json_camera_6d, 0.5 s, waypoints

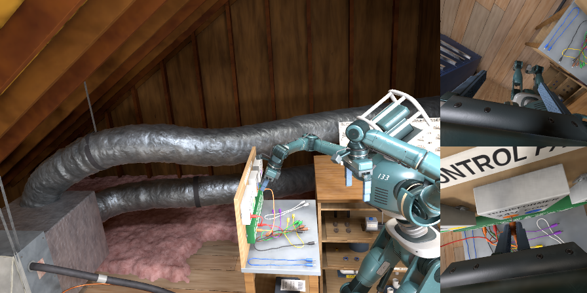R 211 203 1830, -36 85 38, 20 -32 92, 12. L 461 146 1248, 11 94 32, -14 -31 94, 110. Base. Camera 1038, -11 -94 -32
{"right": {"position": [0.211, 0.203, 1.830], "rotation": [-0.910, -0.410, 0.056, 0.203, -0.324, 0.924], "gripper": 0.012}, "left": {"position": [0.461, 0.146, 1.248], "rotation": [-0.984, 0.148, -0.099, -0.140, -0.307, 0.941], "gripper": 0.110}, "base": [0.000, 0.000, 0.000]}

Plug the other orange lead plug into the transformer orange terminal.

{"right": {"position": [0.198, 0.204, 1.832], "rotation": [-0.910, -0.411, 0.046, 0.193, -0.323, 0.927], "gripper": 0.000}, "left": {"position": [0.461, 0.146, 1.248], "rotation": [-0.985, 0.144, -0.099, -0.140, -0.304, 0.942], "gripper": 0.110}, "base": [-0.001, 0.000, 0.000]}
